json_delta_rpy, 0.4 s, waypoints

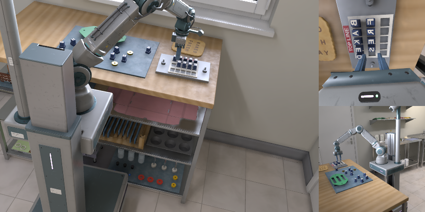R 499 -370 85, 0 0 -100, -100 -5 0, 34. Base. Camera -948 -419 971, 76 5 -65, 17 -98 11

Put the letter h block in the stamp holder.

{"arm": {"position": {"x": 8.2, "y": 153.7, "z": 11.1}, "rotation": {"roll": 0.1, "pitch": 0.4, "yaw": 14.5}, "grip": 0.23}}
